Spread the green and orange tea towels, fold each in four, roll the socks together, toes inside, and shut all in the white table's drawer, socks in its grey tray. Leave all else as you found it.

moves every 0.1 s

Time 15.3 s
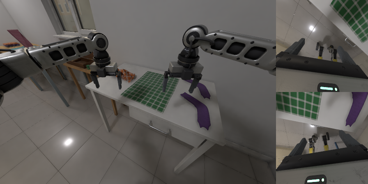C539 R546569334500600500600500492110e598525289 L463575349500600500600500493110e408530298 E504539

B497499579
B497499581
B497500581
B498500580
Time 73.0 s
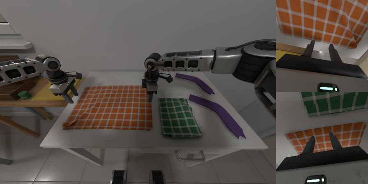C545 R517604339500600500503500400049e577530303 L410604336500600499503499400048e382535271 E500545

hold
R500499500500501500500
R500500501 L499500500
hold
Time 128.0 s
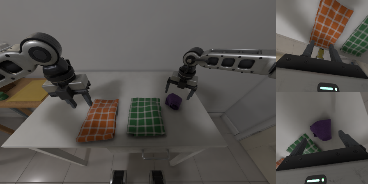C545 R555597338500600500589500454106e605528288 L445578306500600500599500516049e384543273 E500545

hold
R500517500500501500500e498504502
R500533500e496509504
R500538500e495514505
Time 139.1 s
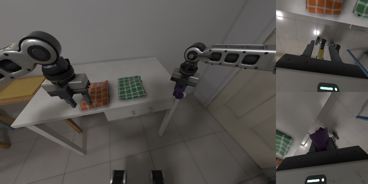C545 R555593338500600500588500453021e606525288 L445578306500600500599500516049e384543274 E500545

B492500509
B493500508
B494500507
B495500505
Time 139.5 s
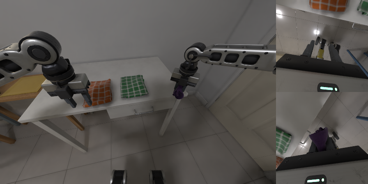C545 R555593338500600500588500453021e606525288 L445578306500600500599500516049e384543274 E500545

B497500504
B498500503
hold
B499500501
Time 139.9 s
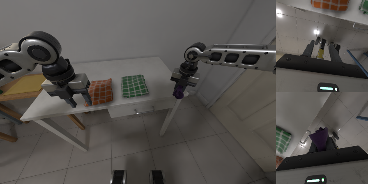C545 R555593338500600500588500453021e606525288 L445578306500600500599500516049e384543273 E500545

B498500502
B497500503
B495500505
B493499507
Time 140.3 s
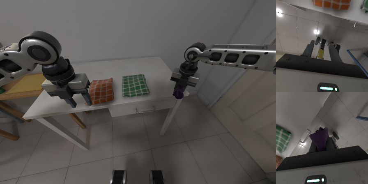C545 R555593338500600500588500453021e606525288 L445578306500600500599500516049e384543274 E500545

B492499508
B492500509
B491500510
B490500511
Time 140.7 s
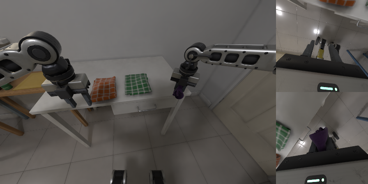C545 R555593338500600500588500453021e606525288 L445578306500600500599500516049e385543274 E500545

B490500512
B490500512
B490500511
B490500511
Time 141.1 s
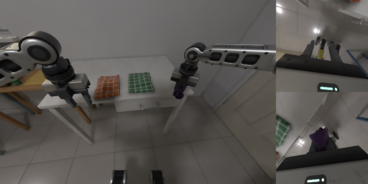C545 R555593338500600500588500453021e606525288 L445578306500600500599500516049e385543274 E500545

B491500510
B492500509
B493500508
B494500507
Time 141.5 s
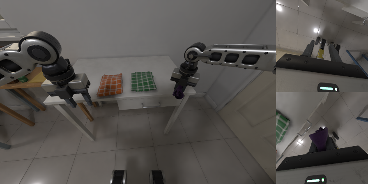C545 R555593338500600500588500453021e605525288 L445578306500600500599500516049e384543273 E500545

B495500505
B497500503
hold
B499500501
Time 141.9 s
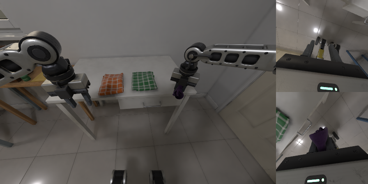C545 R555593338500600500588500453021e605525288 L445578306500600500599500516049e384543273 E500545

B498500503
B496500505
B494500507
B492500508
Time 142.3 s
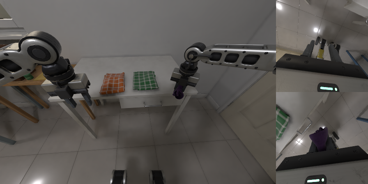C545 R555593338500600500588500453021e606525288 L445578306500600500599500516049e384543274 E500545

B491500510
B490500511
B490500511
B490500510
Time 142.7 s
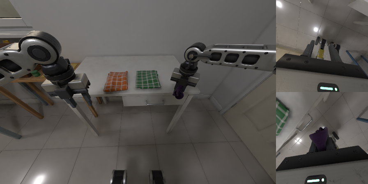C545 R555593338500600500588500453021e606525288 L445578306500600500599500516049e385543274 E500545

B491500510
B492500509
B494500507
R500500500500500500496 B495500505
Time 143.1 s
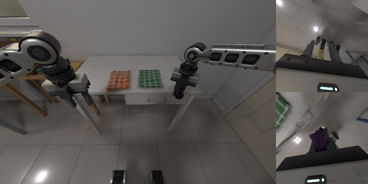C545 R555593338500600500588500453021e606525288 L445578306500600500599500516049e384543274 E500545

R500500500500500500509 B497500503
hold
hold
hold
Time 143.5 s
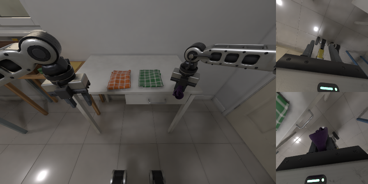C545 R555593338500600500588500453021e605525288 L445578306500600500599500516049e384543273 E500545

hold
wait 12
R508499498500507500497 L518511509505511499497
R516499497500514500500 L536523518509523499500
R520499497500516500500 L545527521511527500500
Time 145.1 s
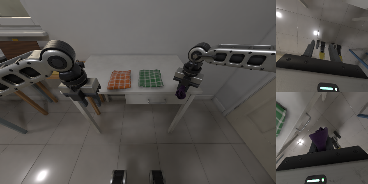C545 R559593337500600500581500442020e608525286 L455584311502600508600499495046e388546278 E500545

R520499497500516500497 L544526522512527500500
R519498496500516500500 L543526522513527501500
R519498496500516500497 L544527521513527502500
R520499496500516500500 L544527521513526503497
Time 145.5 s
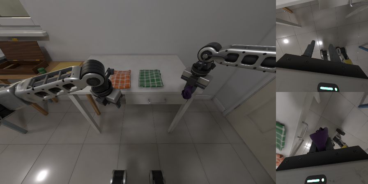C545 R568592335500600501565500424019e612525281 L474596320506597525590506457046e400553288 E500545

R520499496500516500496 L544526522513526504500e530510518
R519499496499516500500 L544526522513526505500e532508517
R519498497499516500500 L543525522514526506500e533508515
R519498497500516500500 L543526521514525507500
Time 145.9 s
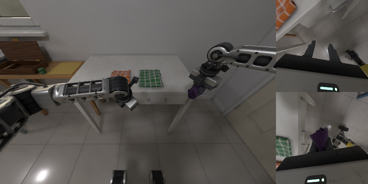C545 R576591334500600500545500411019e616526276 L493607330510591540566524429043e414557295 E500545

R519499496500516500505 L543526521514524508497
R519499496500516500500 L544526521515524510500
R520499497500517500500 L544525521515524511500
R520498497500517500500 L544525521515523511500
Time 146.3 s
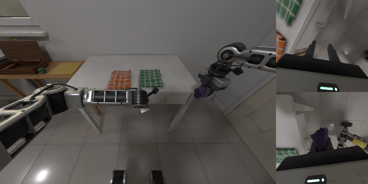C545 R585591332500600500521500402018e620526271 L512618339514583554533547418040e431561300 E500545

R519498496500516499505 L543526522515522511500e544504504
R517499497500514499500 L540527523514520512500e545504501
R515499497500512500500 L535528526513516511497e544508496
R510500498500508500500 L526533529508510507497e539512491
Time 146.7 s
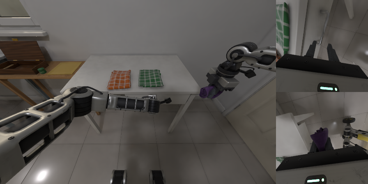C545 R591590331500600500504500400017e622527266 L527628348516575564505564424037e451564300 E500545

R504500499500504500500 L516535531504505503500e535514488
R501500500 L508527525
L504517516500500499463
L501508508500500499500
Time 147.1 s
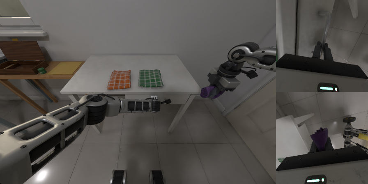C545 R592590331500600500500500400017e623527266 L532640359517573566501567426012e463568296 E500545

hold
L499504501
hold
hold
L499504491
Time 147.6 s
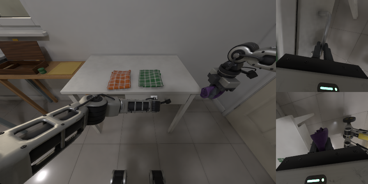C545 R592590331500600500500500400017e623527266 L532640359517573566501567426012e463569295 E500545

L499504478499500501500
L500505463496500501500
L500505454492500501500e487502501
L500505449489501501500e488501502
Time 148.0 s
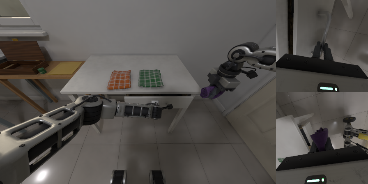C545 R592590331500600500500500400017e623527266 L532640348517574565501566425012e458570296 E500545

L500505446488501501500e489503500
L500505445488501501500e492505498
L499505444488501501500e494506497
L499505444488501501500e496507496
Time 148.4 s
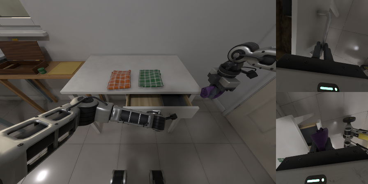C545 R592590331500600500500500400017e623527266 L532640323518584552501552415012e454571296 E500545

L499505444487501501500e498508495
L499506444486501501500e500509494
L499506444486501502500e501511493
L499506443486501502500e503512492
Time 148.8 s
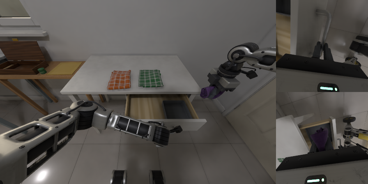C545 R592591331500600500500500400017e623527266 L532640300518591537501537407012e453575293 E500545

L499505443485501501500e503512491
L499505443486501501500e504513490
L499505446487501501500e505513489
L499504458490501501500
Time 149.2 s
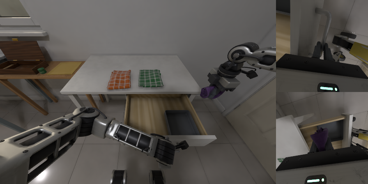C545 R592590331500600500500500400017e623527266 L532641277518596519501519402012e454580289 E500545

L499504473494501501524
L499504487
hold
hold
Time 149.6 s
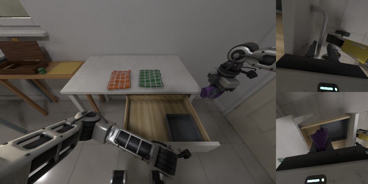C545 R592590331500600500500500400017e623527266 L532642270518597514501515401036e455582288 E500545

L499496500
L496479499499500501500
L493461499498500501504
L490454500498500500500
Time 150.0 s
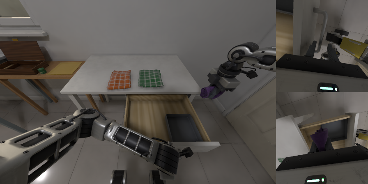C545 R592590331500600500500500400017e623527266 L530633270517598513500513401040e454579290 E500545

L487454503498500500500
L480460511499500502500
L473468519500500503500
L468475525500499503500
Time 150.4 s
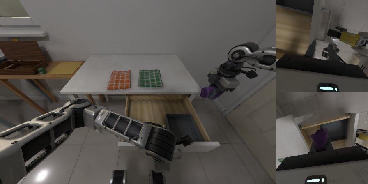C545 R592590331500600500500500400017e623527266 L522616274516598511500511401040e447572295 E500545

L465478528501499503503
L465480529502499504500e466478509
L465480529502500504500
L465480529501500504500
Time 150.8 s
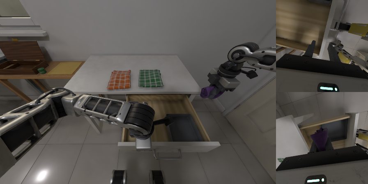C545 R592590331500600500500500400017e623527266 L509607285511598513500513401043e432563299 E500545

L465480530501499504500
L465480529501499504500
L465480529501500504500
L464480529502500503500
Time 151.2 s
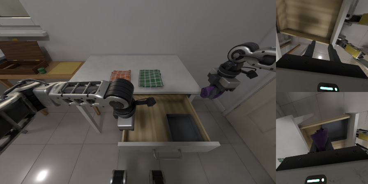C545 R592590331500600500500500400017e623527266 L492597299505599515500515401043e418555297 E500545

L464480529502499503500
L465480529501499504500
L468482527501499504500
L480489517
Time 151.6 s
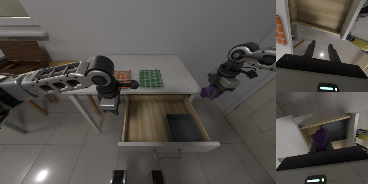C545 R592590331500600500500500400017e623527266 L477589312501599517500517401043e406548293 E500545

L493496506
hold
hold
hold
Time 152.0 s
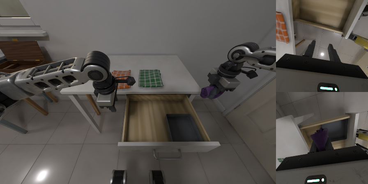C545 R592590331500600500500500400017e623527266 L475588313500599517500517401043e405547293 E500545

R488513489496500500500
R477526478492500500500
R473532474491501500500e494504511
R473531474491501500500
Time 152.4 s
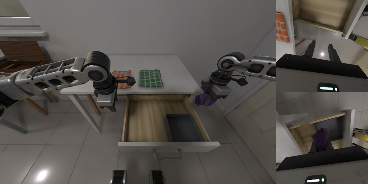C545 R585599323500600491500491400017e621528268 L475588313500599517500517401043e405547293 E500545

R473531475490500500500
R474533476489500500500
R478536479489500501500
R483540483488500501500
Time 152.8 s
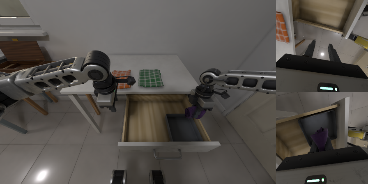C545 R574614313500597476500476403017e617533276 L475587313500599517500517401043e405547293 E500545

R489543489487500500500
R494545494487500500500
R497545497487501500500
R499544499488500500500
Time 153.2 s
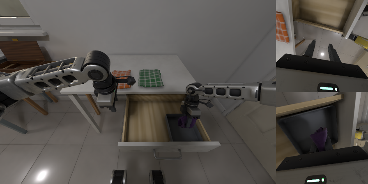C545 R570633310500590457500457410017e607544286 L475587313500599517500517401043e405547293 E500545

R500536500493500500500
R500525501497500500519
R500510502
R500498503500500500526e497496503
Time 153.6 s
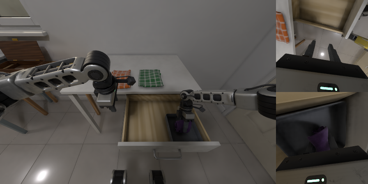C545 R570644310500586450500450414036e600552289 L475587313500599517500517401043e405547293 E500545

R500492505
R500488507502500500500
R500476513507500500500
R500462521513500500497
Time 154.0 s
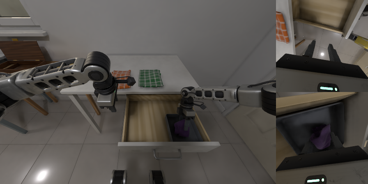C545 R570638313500589454500454411054e602548289 L475588313500599517500517401043e405547293 E500545

R500455526516500500500
R499455527516500500500
R497457529517500500500
R494459532519500500497
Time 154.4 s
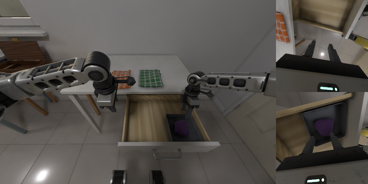C545 R570621323500597474500474403051e609536285 L475588313500599517500517401043e405547293 E500545

R493460534521500500500
R492460535522500500496
R491459536522500500500e503480495
R491462534520500500500
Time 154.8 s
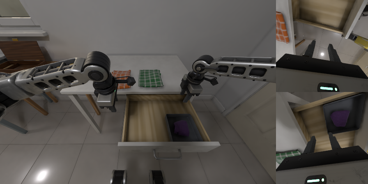C545 R566601340500600510500510400044e611528282 L475588313500599517500517401043e405547293 E500545

R494476521513500500500
R498492507
hold
hold
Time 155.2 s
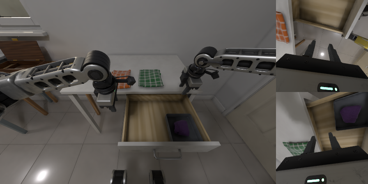C545 R565595346500598521500521402044e611525282 L475587313500599517500517401043e405547293 E500545

R493503509501499502500 L511505519502501498500
R486505518502498505500 L523510539504501495500
R483507522502498506500 L528512547504501494500
R484506521503498506500 L528511546504501494500
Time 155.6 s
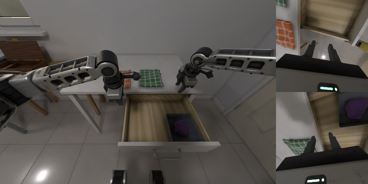C545 R560597352494597523501523403044e608527285 L482591326505598521500521402043e411549296 E500545

R483505521503497506500 L527511545504501494500e525503511
R483505522503497506500 L527511546504501494500
R484505522504498505500 L528511547505501494500
R484505521504498505500 L528511546505501494500
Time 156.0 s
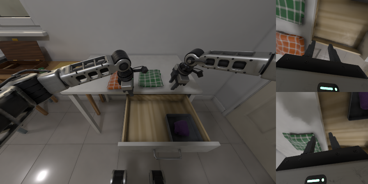C545 R553599361485595527502528404044e603530290 L494596346514596526501526403043e422551300 E500545

R483505521503498506500 L528511546505501494500
R483506521503498506500 L527511546505500494500
R484505521504498506500 L527511546505500494500
R485504520503498505500 L526510543505501494500
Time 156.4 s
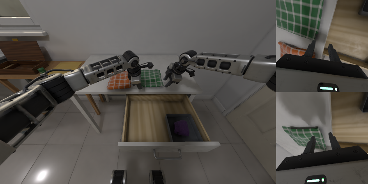C545 R546601371476592531503533405044e597535294 L506601366521592531503532405043e438553303 E500545

R491503512502499503500 L517506527
R497501504
hold
hold
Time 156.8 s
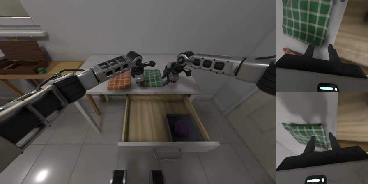C545 R543602374473591532503534406044e595537296 L510602373525591534503534406043e445553304 E500545

R500515505 L500516506
R499529509 L500529510
R499527508 L500526508
R500514504500500500489 L500514503500500500490
